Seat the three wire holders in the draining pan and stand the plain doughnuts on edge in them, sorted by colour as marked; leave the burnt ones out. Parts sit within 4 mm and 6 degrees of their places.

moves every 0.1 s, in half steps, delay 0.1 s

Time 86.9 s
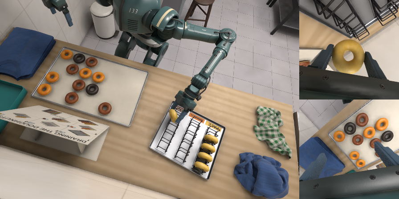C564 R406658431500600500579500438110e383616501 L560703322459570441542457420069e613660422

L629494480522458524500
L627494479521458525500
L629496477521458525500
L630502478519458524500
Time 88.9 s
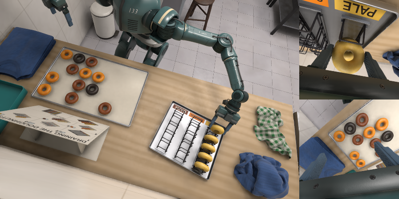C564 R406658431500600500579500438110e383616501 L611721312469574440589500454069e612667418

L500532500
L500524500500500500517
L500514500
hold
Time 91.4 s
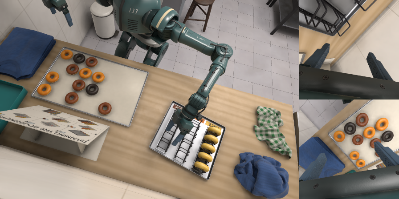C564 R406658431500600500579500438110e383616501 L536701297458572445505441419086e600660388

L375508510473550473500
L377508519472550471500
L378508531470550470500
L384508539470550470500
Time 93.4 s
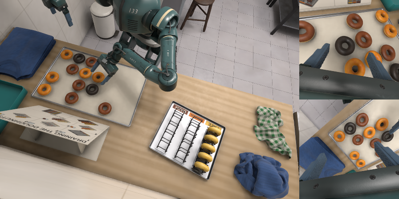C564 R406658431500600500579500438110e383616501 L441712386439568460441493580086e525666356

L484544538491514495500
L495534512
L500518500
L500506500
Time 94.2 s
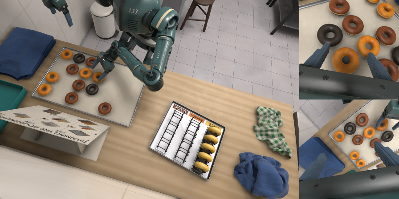C564 R406658431500600500579500438110e383616501 L438722393438568462448500585086e519671357

L500538503
L502548501
L502542501
L500530500500502500483
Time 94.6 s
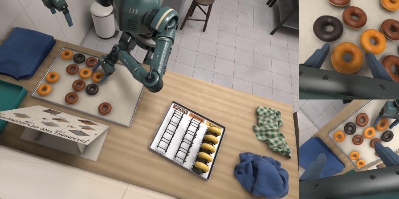C564 R406658431500600500579500438110e383616501 L438731394437568462448500586086e520676358

L500518500
L500508500500500500500
hold
L500502500501500498493
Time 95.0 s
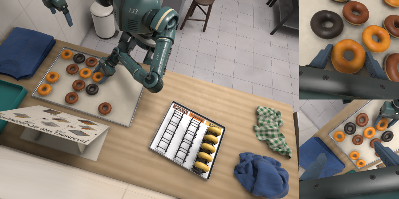C564 R406658431500600500579500438110e383616501 L438733394437568462449500586072e520677359

hold
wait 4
L500502500500500500496
L500502500500500500509
hold
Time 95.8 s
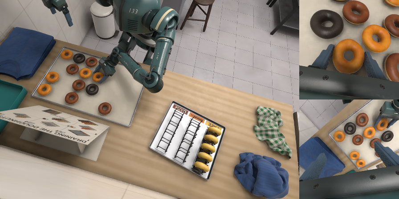C564 R406658431500600500579500438110e383616501 L438734394437568463449500586067e520677358

hold
hold
hold
hold
L500500500
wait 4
L500486500
L501470498
L501442496502498501500
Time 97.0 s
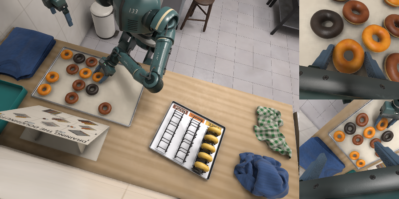C564 R406658431500600500579500438110e383616501 L438732394437568463449500586067e520675358

L505420488503494503500
L516418459512482507500
L528426429523468514500
L537444406531458518500
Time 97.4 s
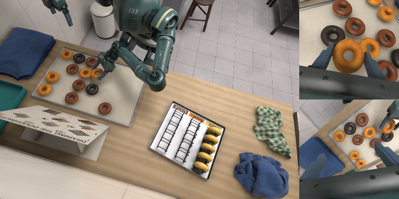C564 R405658431500600500579500438110e383616501 L441715387438568461441492580068e530667355

L543464393535452521500
L547478385536450522500
L548488386535448524500
L552492387533448525500e586498522
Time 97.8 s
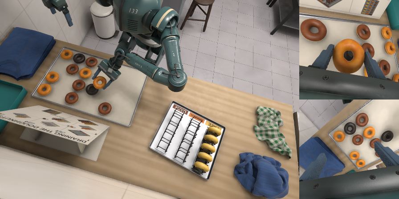C564 R406658431500600500579500438110e383616501 L451708363442569458421463548068e554666357

L554492389533448525500e577492523
L557492391533446525500
L562492395535446527500
L567492402534446528500
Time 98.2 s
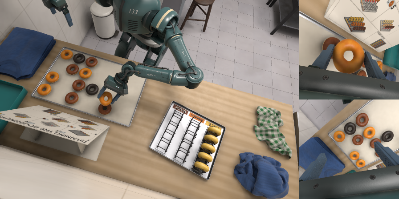C564 R406658431500600500579500438110e383616501 L463706339446570453420440501068e570665363

L570494404532446530500
L575494407532444530500
L582492412532444530500
L585492420532444530500e536490525
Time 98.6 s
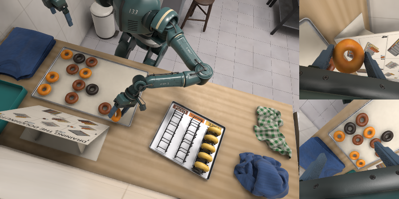C564 R406658431500600500579500438110e383616501 L480705318451571449446429455068e580665369

L588494425530444530500e536486525
L595492431528444532500
L599492437528446532500
L604492444528446532500
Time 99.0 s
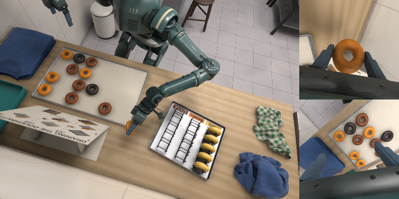C564 R406658431500600500579500438110e383616501 L503703301457572445495438422068e588663375

L608492452527446533500
L613492459526446532500
L615494463526446532500
L616494464524446533500
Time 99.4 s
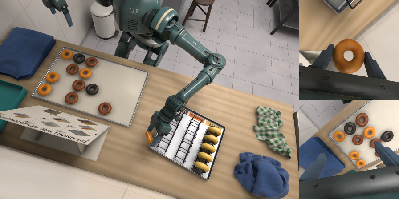C564 R406658431500600500579500438110e383616501 L525702292461573443537456418068e595661382

L616496464523448532500
L615504466521448534500
L611514467520448532500
L594530472517456527500
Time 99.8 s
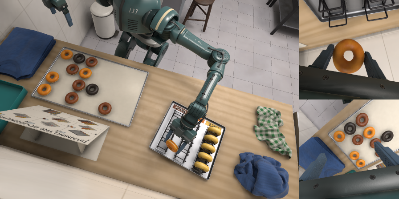C564 R406658431500600500579500438110e383616501 L551702285466573441576484437067e599659387

L572544477513466522500
L540542487508480512500
L515532494
L504518498500498500500
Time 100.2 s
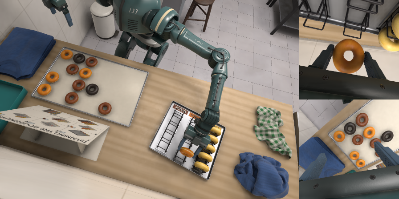C564 R406658431500600500579500438110e383616501 L564710281469574440589500454067e598660386

hold
hold
hold
hold
L498508496
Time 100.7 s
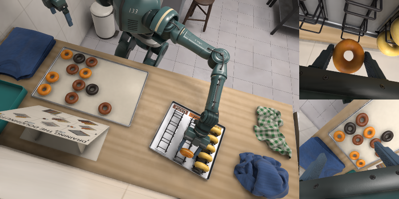C564 R406658431500600500579500438110e383616501 L564712280469574440589500454067e598660386

L496520492
L495534491
L496544492
L497546495
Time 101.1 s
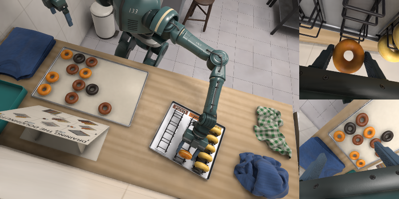C564 R406658431500600500579500438110e383616501 L563719279469574440589500454068e596661383

L501542498
L500532500
L500524500500500500519
L500514500
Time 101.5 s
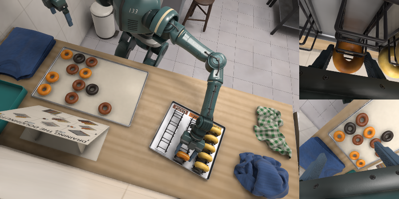C564 R406658431500600500579500438110e383616501 L563726278469574440589500454070e594662382

hold
hold
hold
hold
L500486500
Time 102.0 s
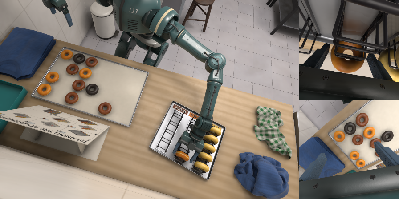C564 R406658431500600500579500438110e383616501 L563727278469574440589500454087e594663381

L500468500
L500440500
L497418503500502500500
L487410510498508496500
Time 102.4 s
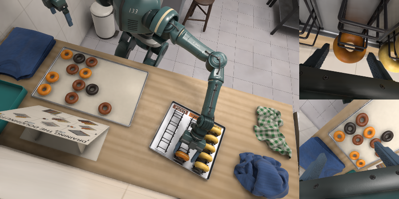C564 R406658431500600500579500438110e383616501 L563715279468573440588500453087e596661384

L473418519495516491500
L444440539488530480500e517498520
L417464556482542472500e517500520
L404484565479550469500e513498516
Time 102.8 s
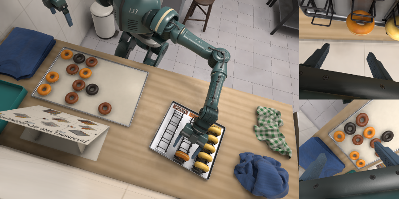C564 R406658431500600500579500438110e383616501 L554701285467573441579487440087e600660388

L401498568479554466500e509498511
L398506569479554466500
L397508570477554468500
L398510572476554469500
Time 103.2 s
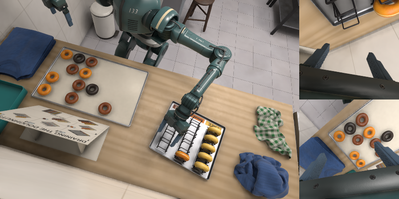C564 R406658431500600500579500438110e383616501 L531701300462573443542459419087e600659389

L398510572474554468500
L400510573474554468500
L402512574473554470500
L402510574473554470500
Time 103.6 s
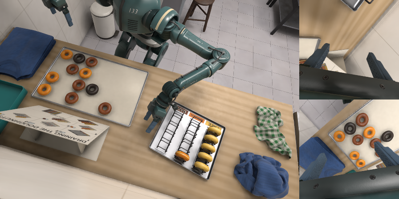C564 R406658431500600500579500438110e383616501 L509703316456572446495438422087e596660384

L402510577473554470500
L403510578472552471500
L403510578469552472500e443516447
L405510579469552472500e434510445
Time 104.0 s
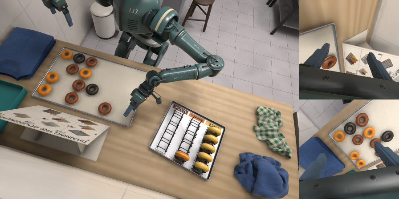C564 R406658431500600500579500438110e383616501 L487705333451571449452430448087e586664373

L408508579471552473500e424514447
L408508582469554472500e413518448
L408510585468552473500e400516451
L410510586468552476500e393508457
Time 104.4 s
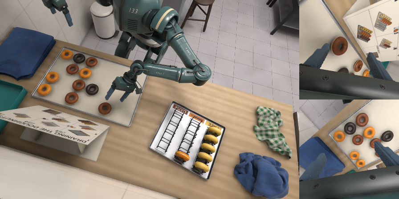C564 R406658431500600500579500438110e383615501 L466707350447570453424436491087e566667361

L411510587467552475500
L413508589465552476500
L413508592465552476500
L414510590465552476500
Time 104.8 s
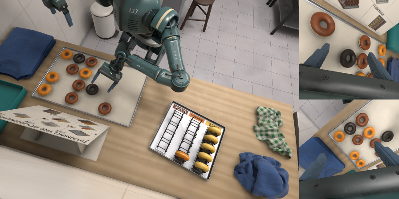C564 R406658431500600500579500438110e383616501 L446709370442569457419456538087e539668355

L413512592464552478500
L414516590465550479500
L418522588467548480500
L433530574472542484500
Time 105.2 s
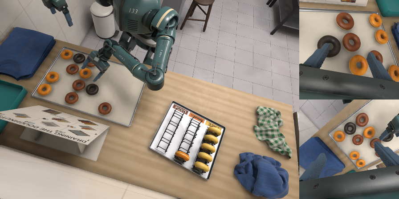C564 R406658431500600500579500438110e383616501 L427712390439569461436485575087e511666359

L449538554478530489500e427498531
L473538529488516495500
L492532509497506497500
L500518500
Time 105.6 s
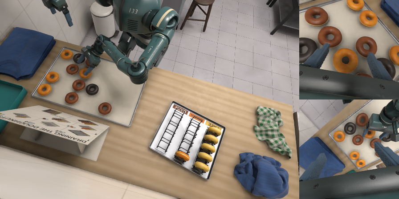C564 R405658431500600500579500438110e383616501 L418720400437568463450501587087e500667364

L500506500
L500500500502500501500
hold
L500502500
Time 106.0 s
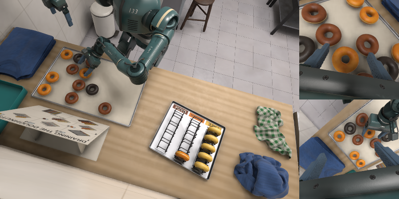C564 R406658431500600500579500438110e383616501 L418721400436568464451500587087e501667364

L500512500
L501524498
L501538498
L500546500
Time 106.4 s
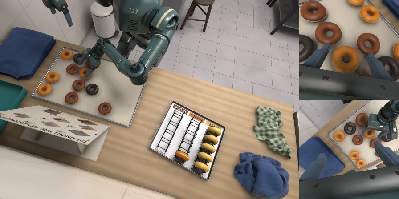C564 R406658431500600500579500438110e383616501 L418725399436568464451500587087e501671364

L499542502
L500530500500500500482
L501516498
L500508500
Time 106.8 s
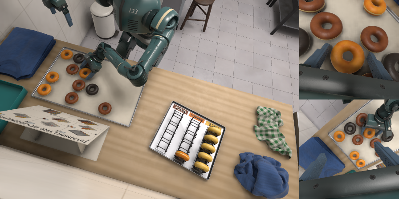C564 R406658431500600500579500438110e383616501 L418733400436568464451500587081e500675365

L500502500
hold
L500502500500500500492
hold
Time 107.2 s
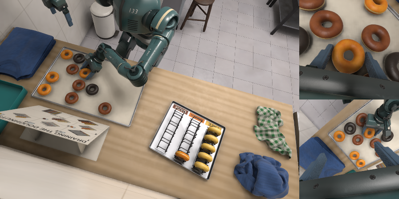C564 R406658431500600500579500438110e383616501 L418734400436568464451500587071e500675365

hold
L500500500500500500490
hold
hold
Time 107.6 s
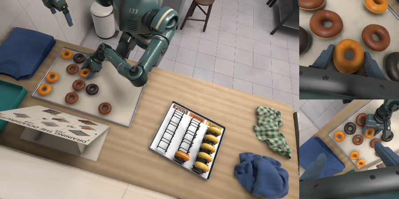C564 R406658431500600500579500438110e383616501 L418734400436568464451500587064e500675365

L500500500500500500504
hold
hold
hold
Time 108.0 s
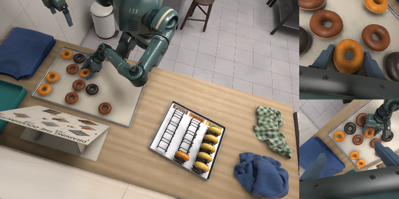C564 R406658431500600500579500438110e383616501 L418734400436568464451500587068e500675365

hold
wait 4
L500486500
L500468500
L504442495502498501500
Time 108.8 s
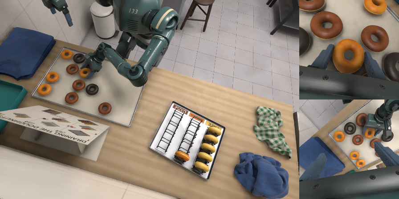C564 R406658431500600500579500438110e383616501 L418730400436568464451500587069e500673365

L512424489504494501500
L534422466515480507500
L557434441525466513500
L575452422531456518500
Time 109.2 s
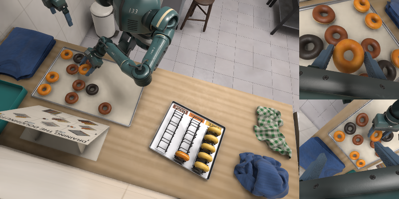C564 R406658431500600500579500438110e383616501 L425714392438568462439488579069e511666359

L586470413535450521500
L587484411536448522500
L587490411538448524500
L590492411536448525500
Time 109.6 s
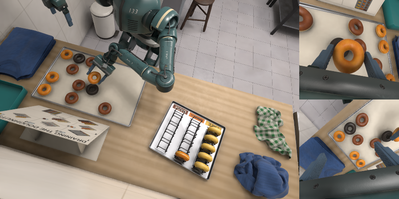C564 R406658431500600500579500438110e383616501 L445709373441569458420458543069e540669355

L592494412535448524500
L593494416535446524500
L593492416533446525500
L594492419532448527500
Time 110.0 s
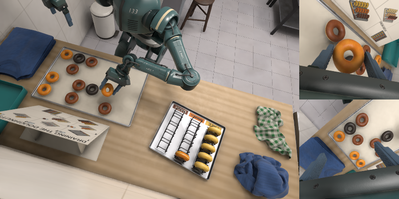C564 R406658431500600500579500438110e383616501 L465708354446570453423437495069e568668362

L595494421532448527500
L598494423532446527500
L600494424532446527500
L598492426531446528500
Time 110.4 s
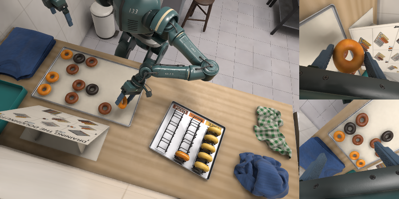C564 R406658431500600500579500438110e383616501 L487706337451571450449429451069e589664376

L600492427530446530500
L603492430530446530500
L605494434528446529500e542486553
L607494438527446530500e536492548
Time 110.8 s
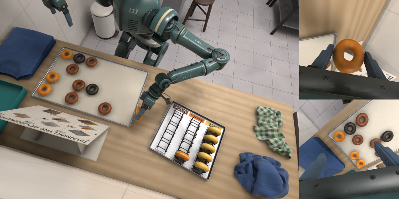C564 R406658431500600500579500438110e383616501 L510705322456572446492437423069e600659388

L605492440526446532500e528494544
L608492442526446532500e523496538
L609494445526446532500e517496533
L609492445524448533500e512498523
